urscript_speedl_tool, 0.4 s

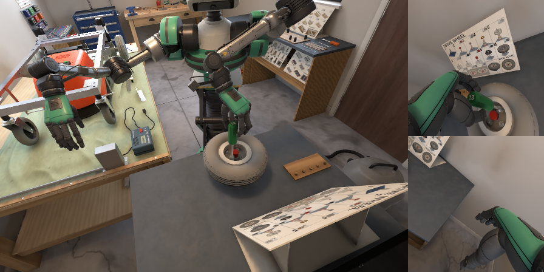R -449 409 471, 0 100 0, 39 0 -92, 95, tips 15 -8 124, 21 102 126, 4 102 125, -12 103 122, -27 100 104. L 70 431 483, -2 100 -2, -73 0 69, 39, tips 15 -19 125, 24 -73 126, 6 -73 125, -10 -40 66, -21 -39 59. Base. Camera 690, -5 69 73, 100 7 0

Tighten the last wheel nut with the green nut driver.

speedl(in_tool([0.000, 0.000, 0.000, 0.00, 0.00, 0.00]), a=5) # right
rq_move(2) # right
set_thumb([0.000, 0.000, 0.000]) # right
set_index([0.000, 0.000, 0.000]) # right
set_middle([0.000, 0.000, 0.000]) # right
set_ring([0.000, 0.000, 0.000]) # right
set_little([0.000, 0.000, 0.000]) # right
speedl(in_tool([-0.002, 0.000, 0.003, 0.01, 0.00, -2.06]), a=5) # left
rq_move(149) # left
set_thumb([0.000, 0.000, 0.000]) # left
set_index([0.000, 0.000, 0.000]) # left
set_middle([0.000, 0.000, 0.000]) # left
set_ring([0.000, 0.000, 0.000]) # left
set_little([0.000, 0.000, 0.000]) # left
set_base([0.000, 0.000, 0.000])
